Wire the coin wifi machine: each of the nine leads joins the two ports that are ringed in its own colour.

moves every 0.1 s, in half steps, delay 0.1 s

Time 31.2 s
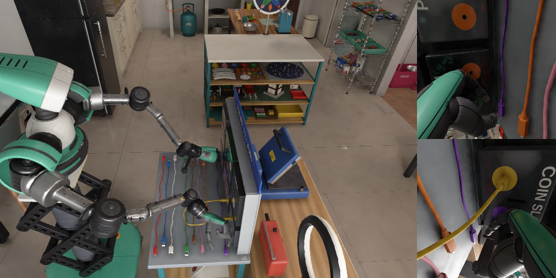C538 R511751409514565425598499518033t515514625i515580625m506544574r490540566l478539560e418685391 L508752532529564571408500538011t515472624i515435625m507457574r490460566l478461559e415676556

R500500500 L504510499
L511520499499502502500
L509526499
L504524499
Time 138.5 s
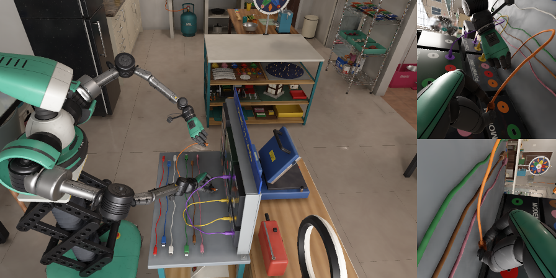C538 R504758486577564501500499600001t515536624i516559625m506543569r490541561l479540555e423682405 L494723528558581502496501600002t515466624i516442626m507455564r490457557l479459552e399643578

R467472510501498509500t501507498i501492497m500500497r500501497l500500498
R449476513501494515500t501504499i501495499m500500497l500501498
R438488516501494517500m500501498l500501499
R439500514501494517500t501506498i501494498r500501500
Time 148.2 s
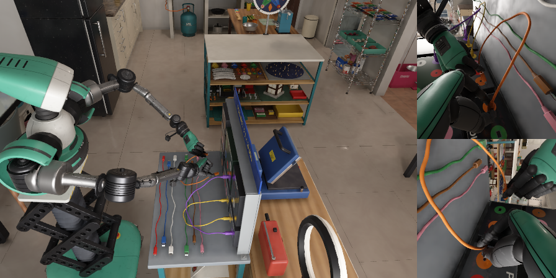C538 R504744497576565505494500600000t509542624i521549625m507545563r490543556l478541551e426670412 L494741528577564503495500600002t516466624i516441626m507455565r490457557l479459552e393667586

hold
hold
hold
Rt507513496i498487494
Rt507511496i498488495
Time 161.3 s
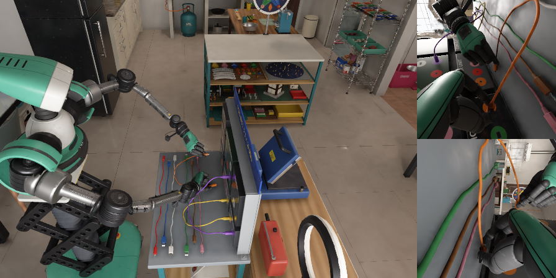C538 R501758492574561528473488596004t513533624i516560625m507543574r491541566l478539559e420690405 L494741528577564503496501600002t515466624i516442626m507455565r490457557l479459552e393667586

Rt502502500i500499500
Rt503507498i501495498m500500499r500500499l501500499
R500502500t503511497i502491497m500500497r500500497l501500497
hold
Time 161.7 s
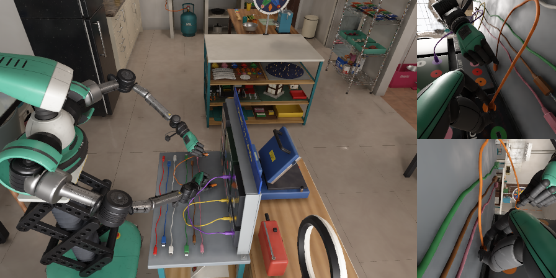C538 R501758492574561528473488596000t513537624i516556625m507544574r491541565l479539559e420690405 L494741528577564503496501600002t515466624i516442626m507455565r490457557l479459552e393667586

Rm500500497r499500497l501500497
Rm500500497r499500497l501501498
Rm500500497l501501498
Rm500500497r500500497l500500498
hold
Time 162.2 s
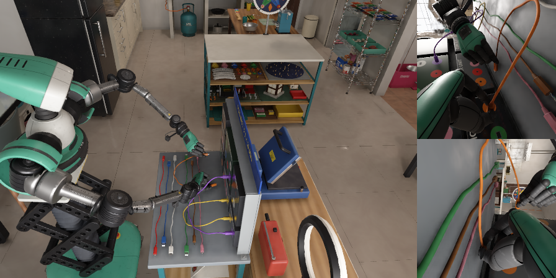C538 R501758492574561528473488596000t513538624i517555625m507544568r490540560l479540554e420690405 L494741528577564503496501600002t515466624i516442626m507455565r490457557l479459552e393667586

Ri501493497m500500497r500501497l500500498
hold
Rm500500497r500501498l500501498
hold
R499494502500504500500
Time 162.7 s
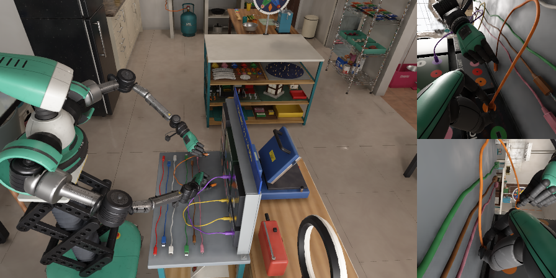C538 R501758492574561528473488596000t513538624i517555624m507544565r490541557l479540552e420690405 L494741528577564503496501600002t515466624i516442626m507455565r490457557l479459552e393667586

R499482504498508499500m500501498r500501499l500501499
R502470507494514498500t502507498i500494498
R503464509494518498500t502504499i500497500m500501500l500501500
R503464511492518498500t502503499i500498500m500500502r500500501l501500502
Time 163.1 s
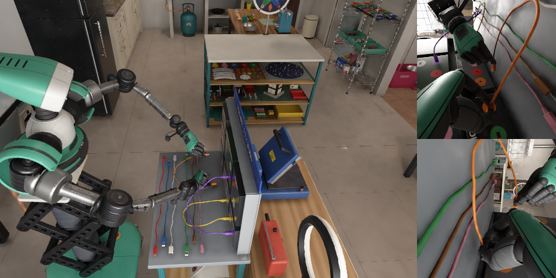C538 R501754493576561521480491598000t514538624i516555624m507545563r490542556l478541551e421686403 L494741528577564503496501600002t515466624i516442626m507455565r490457557l479459552e393667586

R504468514492518499500t501503499m500499503r500500502
R505470516492520499500t501504499i501496499m500499503r500500503l501499502
R508472515494518498500i500497499m500500503l500499502
R511478512494516498500
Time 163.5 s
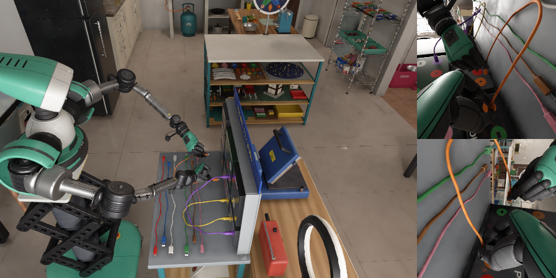C538 R502747495579561507494496600000t515538624i517556625m507544566r490542559l479541553e425677407 L494741528577564503496501600002t515466624i516442626m507455565r490457557l479459552e393667586

R514484509494512498500r500499501
R513490506496508499500
hold
hold
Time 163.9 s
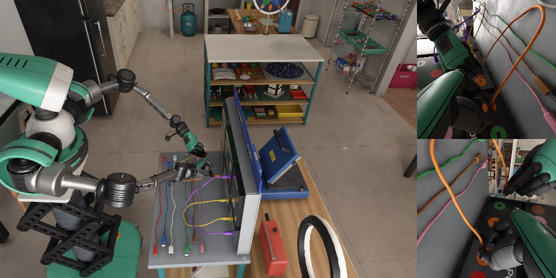C538 R505745496579561499502499600000t515538624i516556625m507544567r490541560l478540554e426674411 L494741528577564503496501600002t515466624i516442626m507455565r490457557l479459552e393667586

hold
R501498498500490500500
R503498497500482500500
R507498498
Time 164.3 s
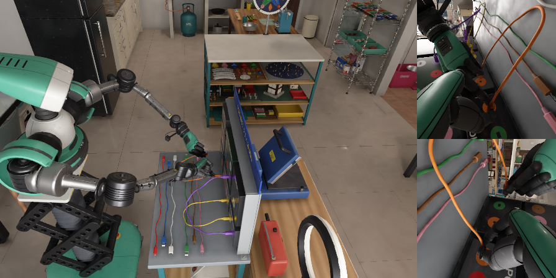C538 R505744496579561503497499600000t515538624i516556625m507544567r490541560l478540554e426674410 L494741528577564503496501600002t515466624i516442626m507455565r490457557l479459552e393667586

R508500501
R508500502
R508500501
R507500498
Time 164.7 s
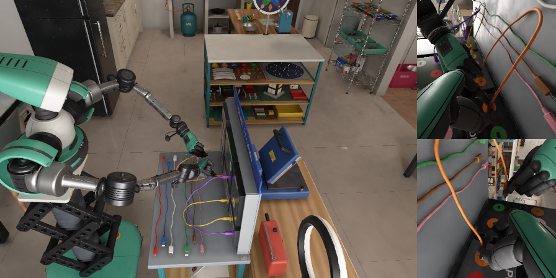C538 R507744497579561505494499600000t515538624i516556625m507544567r490541560l478540554e426674412 L494741528577564503496501600002t515466624i516442626m507455565r490457557l479459552e393667586

R505500497
hold
Rt500505499i501496499
Rt500506498i501495498m500500499r500501499
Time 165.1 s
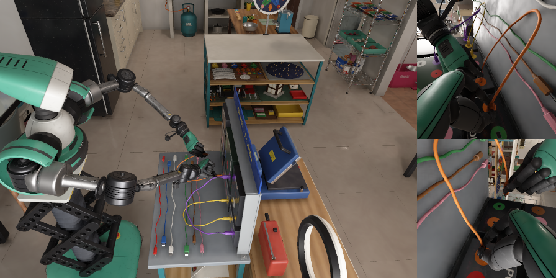C538 R508745496579561505494499600000t515538624i516556625m507544567r490541560l478540554e426674412 L494741528577564503496501600002t515466624i516442626m507455565r490457557l479459552e393667586

Rt500507498i501494498m500500498r500501498l500501499
R504498499t500509497i501491497m500500497l500501498
R507498498t501513496i502487496r499501498
R511496497t501514495i502486495m500500498r499501498l500501498
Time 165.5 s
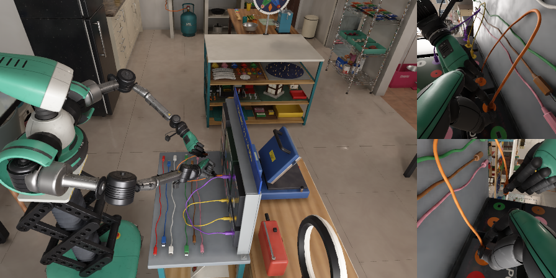C538 R508745496579561506494499600000t515538624i516555625m507545565r490542558l478541553e426674412 L494741528577564503496501600002t515466624i516442626m507455565r490457557l479459552e393667586

R514496496i502487495
R516496497t501511496i502490496m500500499r500500498
R516498497t500508498i501493498
Rt500506498i501495498r500500499
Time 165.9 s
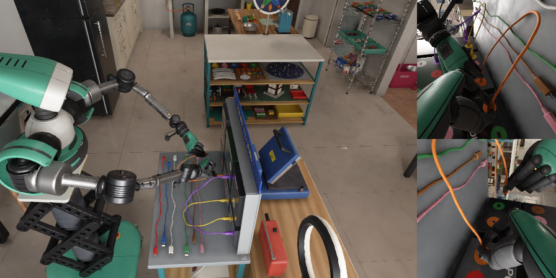C538 R509744497579561506494499600000t517538624i517555625m507545564r490543556l478542551e426674413 L493740528577564503496501600002t515466624i516442626m507455565r490457557l479459552e393667586

Rm500500501r500500501l501499501
Rt499504499i500497499m499500502r500499502l501499502
R512498495501500498500t499506498i500495498m499500503r500499503
R509500497501500492500t499510497i501491497m500500501r500500501
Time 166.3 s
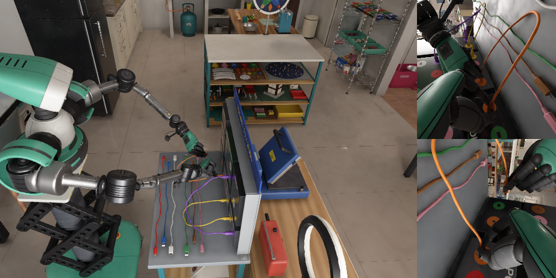C538 R509744497579561506493499600000t517538624i516555625m506544565r490542558l478541553e426674413 L493740528577564503496501600002t515466624i516442626m507455565r490457557l479459552e393667586

R510502495499500483500t499507498i501494498m500500501r500500501
R508502496500500481500t499507498i501493498l500500501
R510500495500502481500t499508497i501492497
R510498495501502485500t499510497i501491497
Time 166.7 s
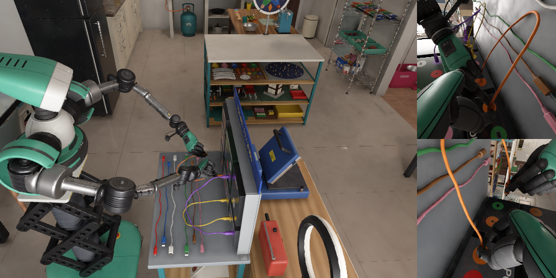C538 R509744497585552507493499600000t517538624i516555625m506544566r490542559l478541554e423683409 L493741528577564503496501600002t515466624i516442626m507455565r490457557l479459552e393667586

Rt499511497i501490497m500500499r500500499l501500499
Rt499512496i502489496m500500498r500501498
R512498495i502488496l500501498
Rt499508497i501493497m500500498r500501498
R515498494t499506498i501495498m500500499
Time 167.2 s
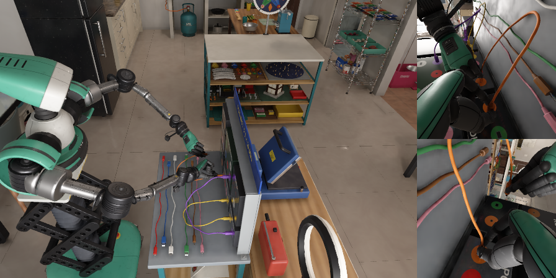C538 R509744496587550507493499600000t517538624i516555625m506545564r490543557l478542552e423685408 L493740528577564503496501600002t515466624i516442626m507455565r490457557l479459552e393667586

R518498495t499504499i501496499m500500501r500500501l501499501
R521498494t499506498i501494498m500500502r500499502
R521498492t498507498l501499502
R521498492t498507498m500500502r500499501
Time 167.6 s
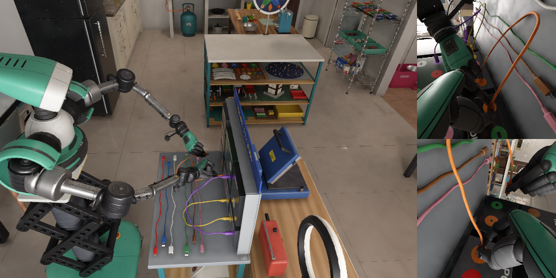C538 R509744496586550507493499600000t518538624i517555625m506545565r490542558l479541553e423685409 L493740528577563503496501600002t515466624i516442626m507455565r490457557l479459552e393667586

Rr500500501
Rm500499502l500500501
Rr500500501
hold
R523498493m500500501r500499501l500500501
R525496494
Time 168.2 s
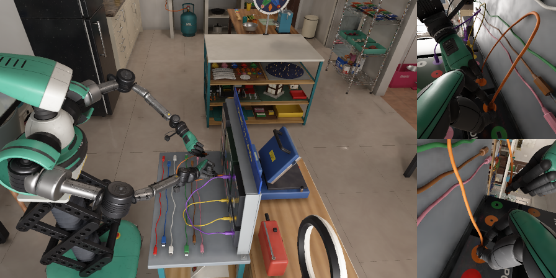C538 R509744496586550507493499600000t518538624i517555625m506544568r490542560l478540554e423685409 L493740528577563503496501600002t515466624i516442626m507455565r490457557l479459552e393667586

R528496492
hold
R528498490
hold
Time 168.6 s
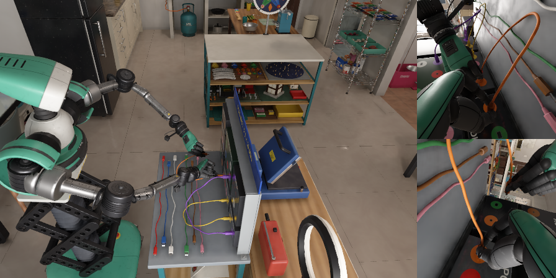C538 R509744497586550507492499600000t518538624i517555625m506544568r490541561l478540555e423684409 L493740528577563503496501600002t515466624i516442626m507455565r490457557l479459552e393667586

hold
Rr500500501
hold
R523502493
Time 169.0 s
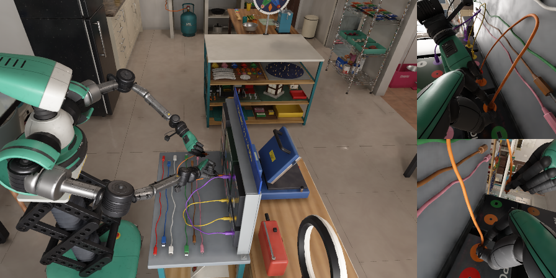C538 R510744496586550507492499600000t518538624i517555625m506544568r490541561l478540555e423684410 L493740528577563503496501600002t515466624i516442626m507455565r490457557l479459552e393667586

R524500491
R526500490
R528498490
R529498488 Lt502491498i501507498
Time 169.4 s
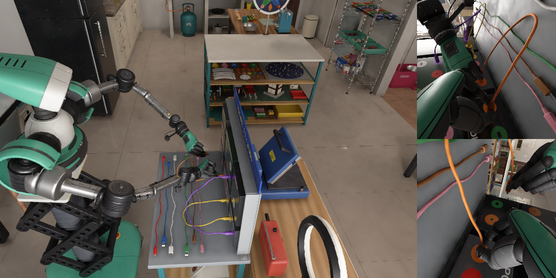C538 R510744497586550507492499600000t519538624i517555625m506544568r490541561l478540555e423685410 L493740528577563503496501600002t515466624i516442626m507455565r490457557l479459552e393667586

hold
hold
R513498494500502500500 Lt501491497i502509497
R501498498500500500500t498505499i501495499 Lm500500499r500500499
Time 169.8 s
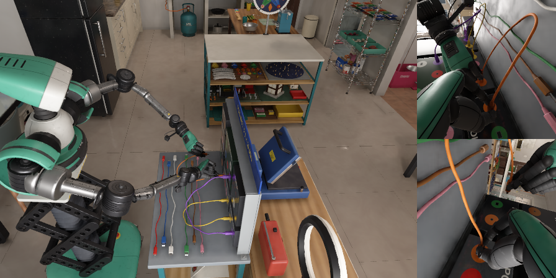C538 R510744497586550507492499600000t519538624i517555625m506544568r490541561l478540555e423684410 L493740528577563503496501600002t516465625i516441626m507455565r490457557l479459552e393667586

R497500501t499501500i500498500 Ll500499499
R498498499t501499500i500500499
Rt501499500i500501500
R498496499t501498499i500502499 L494498498
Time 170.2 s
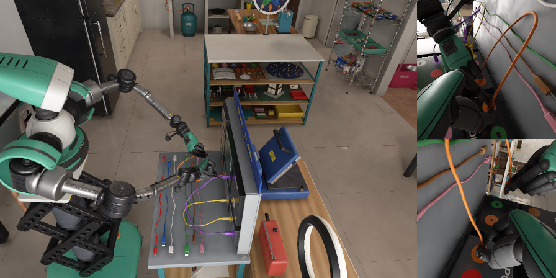C538 R510744496586550508492499600000t518537625i517557625m506544569r490541561l478540555e423684409 L494741528577564503496501600002t516465624i516441626m507455564r490457557l478458551e393667586

R487490500t500497500i500502500 L471494486
R475482498t499493500i499506500m500500501r500500501l500500501 L448492473
R459472497501500504500t498490500i499509500m500500502r500500502l500499502 L447494457
R448466491499502508500t497492500i499508500m500499503l501499503 L466500449500502500500
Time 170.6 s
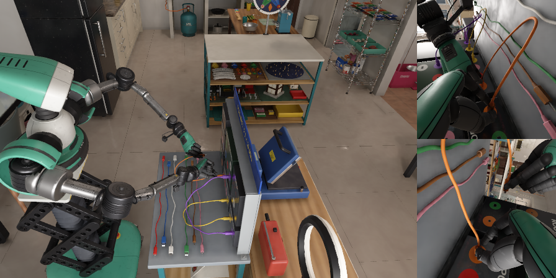C538 R506742496586550507492499600005t518532624i516561625m506544569r490541562l478540556e423681404 L487740524577564503496501600002t516465624i516441626m507455564r490457557l478458551e391664588

R447470474499504516500m500499503r500500502l501499503e507426465 L521510463
R454482460497504522500t498498500i499503501m500500502r500500502e505420466 L570518485499502502500
R468492456498504520500m500500502 L586522501499502502500t501490497i501510497m500500499
R479504462498502514500m500501502r500500502l500500501 L575520503t500488496i501512496
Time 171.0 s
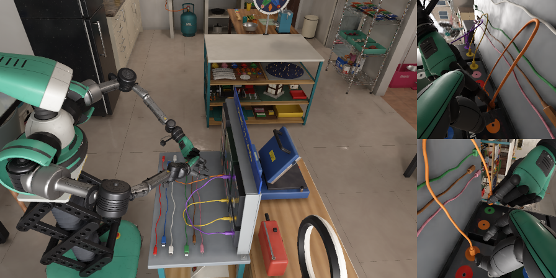C538 R496736490580560505494499600015t516526624i515568625m507543572r490541565l479539559e424667396 L493742517577564502497501600002t516465624i516441626m507455564r490457557l478458551e399668581

R498510474499500508500r500499501 L558512502t501486495i502514495
R514516490499500504500 L544508502t501484494i502516494
R513512500 L525504502t501486496i502514495r500499499
Lt501491498i502509497
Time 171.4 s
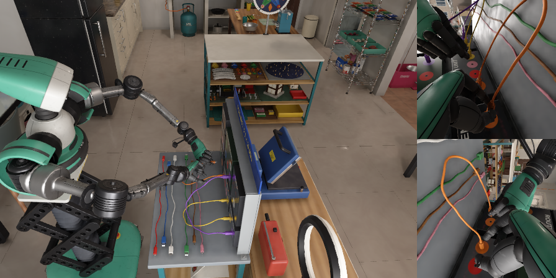C538 R496739486577564504495500600016t515526624i515569626m507544574r490540566l479539560e424667396 L505745518577564502497501600001t516465624i516442626m507455563r490457557l478458551e404672575

hold
R498498499 L498498499
hold
hold
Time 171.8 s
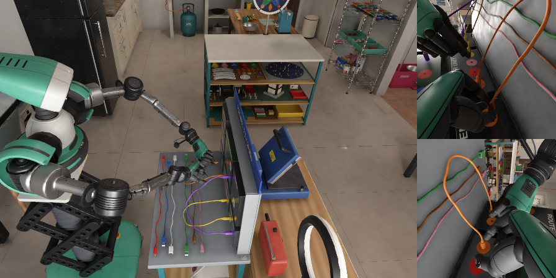C538 R496739486577564504495500600016t515526624i515569626m507544574r490540566l479539560e424667396 L505745518577564502497501600002t516465625i516441626m507455563r490456556l478458551e404673575

L509498499500498500500
L515496499501496503500
L517496499
L515498501
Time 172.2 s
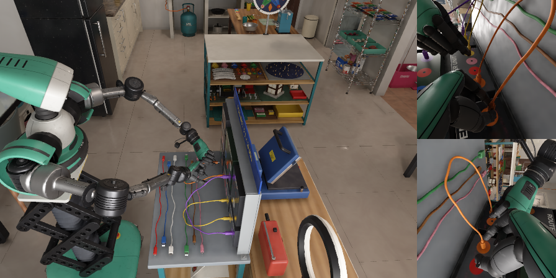C538 R496739486577564504495500600016t515526624i515569626m507544574r490540566l479539560e424667396 L507745518576565503496500600002t516465625i516441626m507455563r490456556l478458551e406671573

L510502501
L508500501
L508500501
L508498501
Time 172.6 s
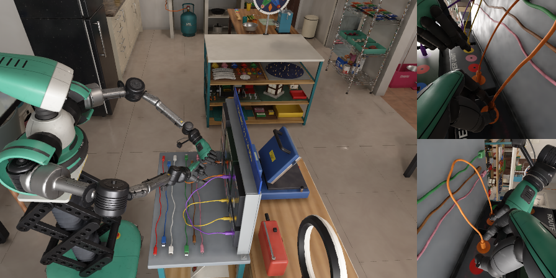C538 R496739486577564504495500600016t515526624i515569626m507544574r490540566l479539560e424667396 L510745518576565503495500600002t516465625i516441626m507455563r490456556l478458551e407672572

L509498499
L508498501t501490497i501510497
Lt500488496i501512496
L506498500t500486495i502514495
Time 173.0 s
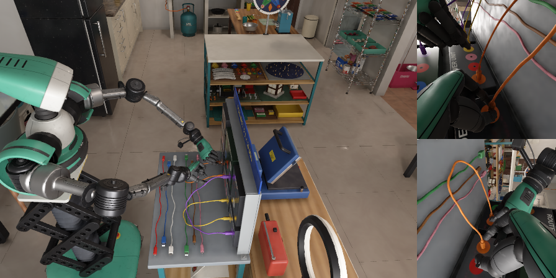C538 R496739486577564504495500600016t515526624i515569626m507544574r490540566l479539560e424667396 L511745518576565503496500600002t517465625i516442626m507455563r490456556l478458551e407673571

Lt500484494i502516494
Lt500483494i503518494
Lt501478491i504522491
L507498504t502471487i506530486
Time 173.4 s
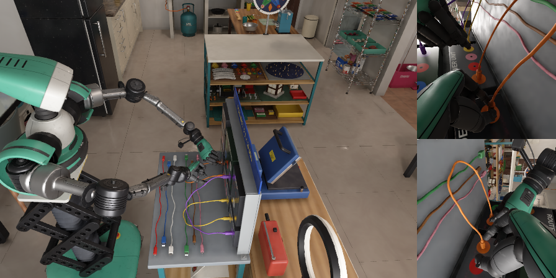C538 R496739486577564504495500600016t515526624i515569626m507544574r490540566l479539560e424667396 L511745518576565503496500600001t517464624i516442626m507455563r490456556l478458551e408673571

L509498505t502470486i506530485
L512498508i507531484
L516498509i506531484
L518498510
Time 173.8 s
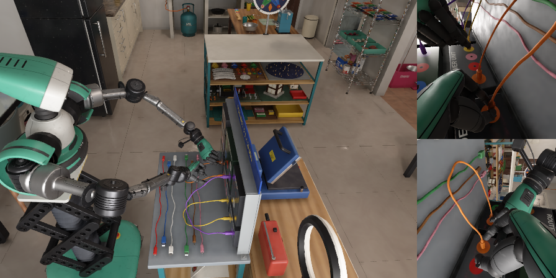C538 R496739486577564504495500600016t515526624i515569626m507544574r490540566l479539560e424667396 L511745518576565503496500600000t517463624i516442626m507455563r490456556l478458551e408673570

L520498511
L521498513
L519500513501498498500
L518498510
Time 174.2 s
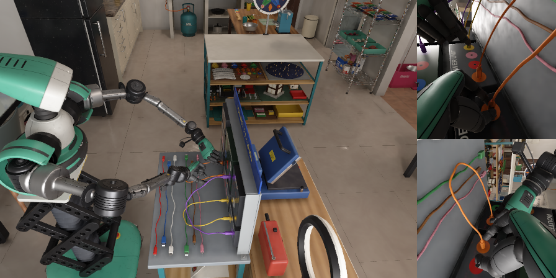C538 R496739486577564504495500600016t515526624i515569626m507544574r490540566l479539560e424667396 L513745518575566502497501600000t517463624i517442626m507455563r490456556l478458551e409674569

hold
L518498510
hold
L518498510
hold
L516498509
L507498504501498498500
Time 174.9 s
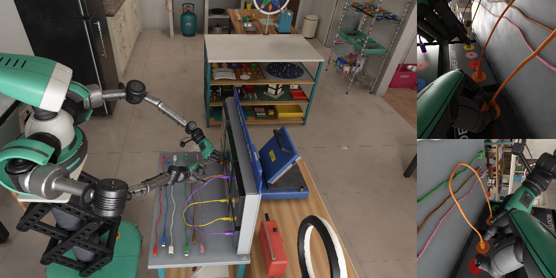C538 R496739486577564504495500600016t515526624i515569626m507544574r490540566l479539560e424667396 L513745518576566502497501600000t518463624i517442626m507455563r490456556l478458551e409674569

L499500502500500500500t501478491i504525489
L497500501t500492497i501509497
Lt501500500i501499500
Lt501501500i501498500
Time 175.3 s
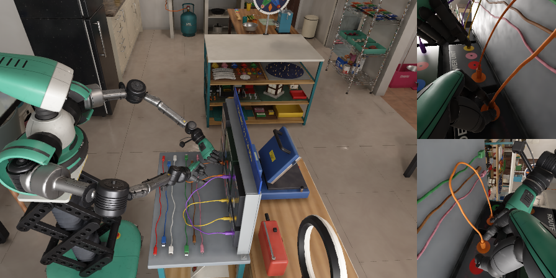C538 R496739486577564504495500600016t515526624i515569626m507544574r490540566l479539560e424667396 L512745518575566502497501600001t517465624i516441626m507455563r490456556l478458551e408673570

Lt501501500i500499500
R500500500 Lt501502500i500499500
Lt500505500i499495500m500500502r500501501l500501501
Lt499509500i499491499r500500503l500500503
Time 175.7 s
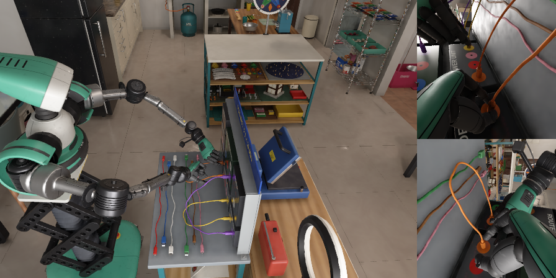C538 R496739486577564504495500600016t515526624i515569626m507544574r490540566l479539560e424667396 L513745518576566502497501600006t518467624i516438626m507455563r490457556l478458551e408673570

Lt498507500i499493499m500501507r500501504l500501504
Lt498504500i499497499m499500506r500504505l501503504
Lm499500506r500502506l501502505
Lt499501500m500500502r500500503
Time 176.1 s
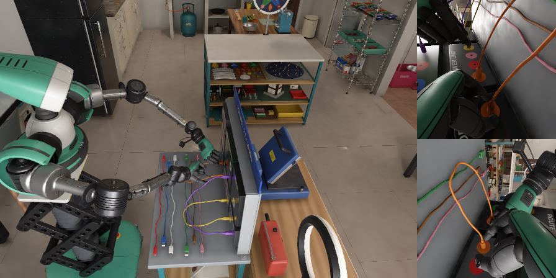C538 R496739486577564504495500600016t515526624i515569626m507544574r490540566l479539560e424667396 L512745518576566502497501600016t516474624i515431625m506456570r490460562l479461556e408673570

Lm500500502r500499503
L498498499m500500502r500500502l500500502
R496498499500502500500t500503500i500496500 L496496499
R476492490500508500500i501495499 L485488499m500500502
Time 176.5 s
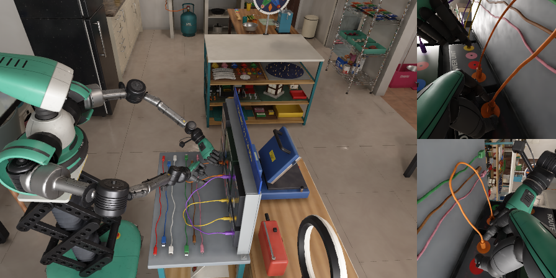C538 R496739486577564504496500600015t515526624i515568626m507544574r490540566l479539560e424667396 L512745518576566502497500600016t515475624i515431625m506456572r490459565l479461559e408673570

R454486481500518500500t500509498i501490497m500500498r500501498l500500498 L471482499
R438482471501526498500t500501500i500497500m499500500r499500500l501500500 L463478498500494500500m500500502
R428482468500532500500t500506499i500493499m500500499r500500499l500500499 L463478498500484500500
R429482466500534500500t499497501i499504501m500500501r500500501l500500501e487502470 L467482498500474500500
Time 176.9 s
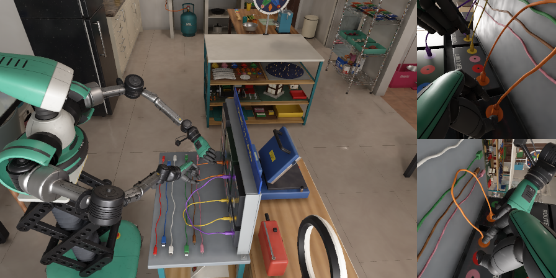C538 R484736480576564491513499599006t515531624i516561625m506544573r490540565l479539559e420668387 L505741518575565506491500600016t515475624i515431625m506456574r490459566l478461560e405666575

R433484466500534500500t500498501m500500501r500500501e490500480 L472488497500468500500t500498500i500502500
R440486464500534500500 L474494502500464500500t500496500i500504500
R443486462498536499500 L475498505500464500500
R445488461497536501500 L475502505500464500500t500493499i501507499m500500499l500500499e504480493
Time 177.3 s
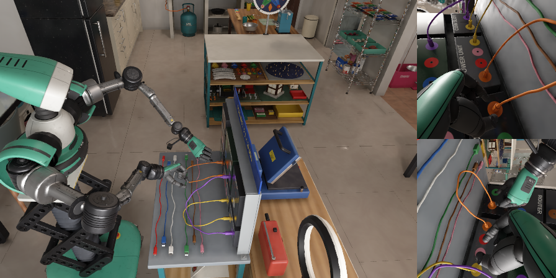C538 R471733471572564472537499593010t515529625i515564625m506544574r490540566l478539560e418669383 L500739519572565524467501594012t516472624i515434625m506456574r490459566l478461560e405657575

R449488458499536502500 L477504507502464501500t500499500i500501500m500501500l501500500e504496495
R457490452500534500500 L479504508502464501500t500493498i501507498m500500499l501500499e503510497
R464494448498534499500 L479504506502464501500t501484495i502516495m500500497r500500497l500500497e503520499
R474498443497536501500 L479506506500464500500t499503501i499498501m500499500r500500501l500500501e503526499
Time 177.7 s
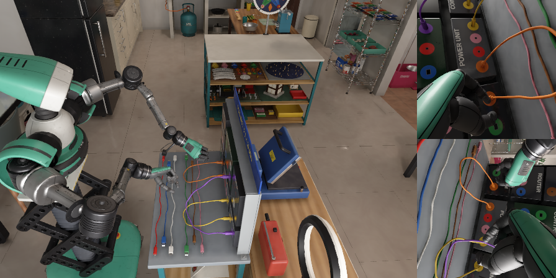C538 R461731461563564456559498581010t515529625i515564625m506544574r490540566l478539560e417671381 L494740522562565543443500582000t516463622i516443623m506456573r490459565l479461558e406658574

R484500438499536502500 L481504506501464498500t499508502m500500501l500500501e503530497
R498502436500536500500 L481504506501462498500r500500502e507530492
R508506435498536499500 L479504506502464501500e511524485
R515510435497536501500 L481504506502464501500e515516480
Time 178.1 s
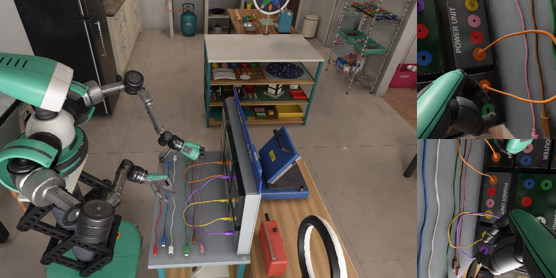C538 R459731447549564441578499563010t515529625i515564625m506544574r490540566l478539560e415672378 L490741524549565558424500565009t515471624i515436626m506456574r490459566l479461559e407664573

R520514437500534500500 L482504509502464501500e516512476
R526520439500534500500 L481506506501464498500e518514472
R534524440498534499500 L480506508501464498500e518514472
R543530447498534499500 L481506506500464500500
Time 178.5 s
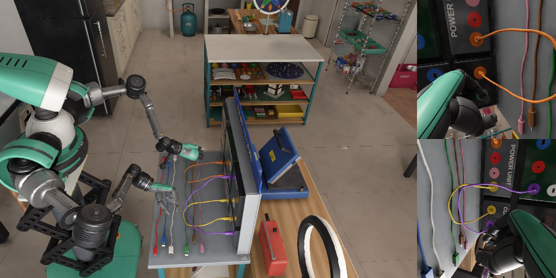C538 R464735433532564431591499542010t515529625i515564625m506544574r490540566l478539560e413674377 L485742526532565569409500542010t515471624i515436626m506456574r490459566l479461559e411667567

R551534454500534500500 L482510509502464501500
R557538462500534500500 L484510510502462501500
R559542469500532500500e517518537 L485514508500464500500
R556540478500528500500 L487522506500464500500
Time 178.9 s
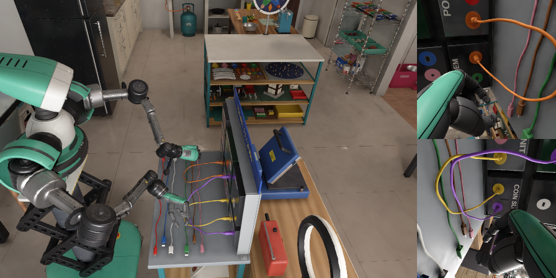C538 R475744424514565425598500518010t515529625i515564625m506544574r490540566l478539560e416679382 L481745528512565575401500516010t515471624i515436626m506456574r490459566l479461559e414671562

R552536488500522500500 L492526506503466499500
R542530495501514498500 L495528503503474499500
R532522498501508498500 L499526502500486500500
R517512499 L497518501500494500500
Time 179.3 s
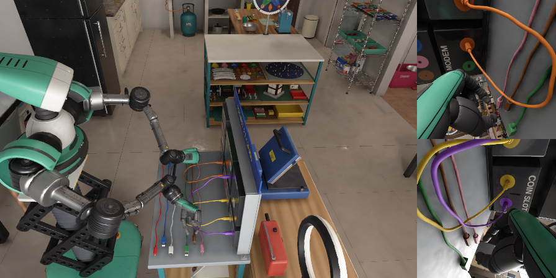C538 R484750422504565424600499505010t515529625i515564625m506544574r490540566l478539560e418683390 L479751529498564576400500497010t515471624i515436626m506456574r490459566l479461559e416677555

hold
L500500500500500500500
L500498500
R500500500 L500500500
